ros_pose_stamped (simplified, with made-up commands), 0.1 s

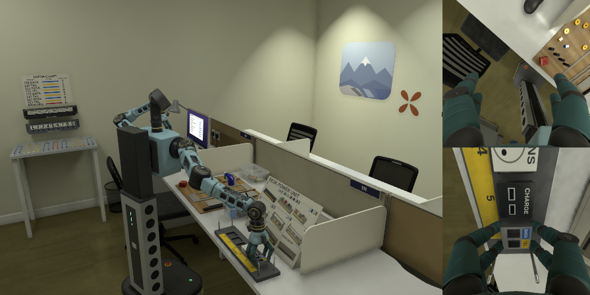R 1 -788 797, -4 -13 -99, 94 -35 1, 38, tips 18 -27 130, 19 27 131, -19 27 131, -19 -27 131. L 308 321 1127, 0 1 -100, 34 -94 -1, 112, tips 19 66 131, 19 -66 131, -19 -66 131, -19 66 131. Base. Camera -986 -1552 1672, 68 68 -28, 70 -71 -2
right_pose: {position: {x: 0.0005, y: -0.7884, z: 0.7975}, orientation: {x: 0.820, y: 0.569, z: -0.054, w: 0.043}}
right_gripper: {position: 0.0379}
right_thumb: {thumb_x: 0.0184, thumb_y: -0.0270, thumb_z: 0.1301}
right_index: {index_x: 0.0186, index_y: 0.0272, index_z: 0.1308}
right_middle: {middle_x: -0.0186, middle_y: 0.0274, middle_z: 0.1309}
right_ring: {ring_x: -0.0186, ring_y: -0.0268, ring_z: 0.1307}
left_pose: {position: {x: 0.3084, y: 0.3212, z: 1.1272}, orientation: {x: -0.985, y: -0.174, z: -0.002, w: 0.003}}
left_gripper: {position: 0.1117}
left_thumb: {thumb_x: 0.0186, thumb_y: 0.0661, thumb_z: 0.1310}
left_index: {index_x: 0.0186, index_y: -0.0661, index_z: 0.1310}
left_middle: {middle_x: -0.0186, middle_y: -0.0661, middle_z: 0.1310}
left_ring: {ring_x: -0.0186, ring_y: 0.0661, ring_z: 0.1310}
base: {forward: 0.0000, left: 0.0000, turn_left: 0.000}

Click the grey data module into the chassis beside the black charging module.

right_pose: {position: {x: 0.0004, y: -0.7878, z: 0.7901}, orientation: {x: 0.820, y: 0.569, z: -0.054, w: 0.041}}
right_gripper: {position: 0.0234}
right_thumb: {thumb_x: 0.0185, thumb_y: -0.0008, thumb_z: 0.1201}
right_index: {index_x: 0.0186, index_y: -0.0157, index_z: 0.1078}
right_middle: {middle_x: -0.0186, middle_y: -0.0149, middle_z: 0.1082}
right_ring: {ring_x: -0.0186, ring_y: 0.0154, ring_z: 0.1081}
left_pose: {position: {x: 0.3086, y: 0.3217, z: 1.1269}, orientation: {x: -0.985, y: -0.174, z: -0.001, w: 0.002}}
base: {forward: -0.0001, left: 0.0001, turn_left: 0.000}
